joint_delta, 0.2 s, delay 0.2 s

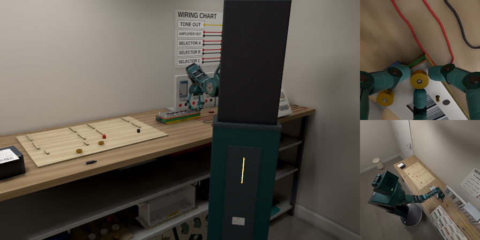R joints -34 31 78 -31 -82 -131, 531 236 58, 0 -1 -100, -95 31 0, 28, tips 0 -24 152, 18 11 151, -19 11 152. Torso joints 743. Base. Camera -1162 88 503, 95 14 -29, 15 -99 2

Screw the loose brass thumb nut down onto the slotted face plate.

R545460571718602139489t500506499i495497500m506496499 B500500500
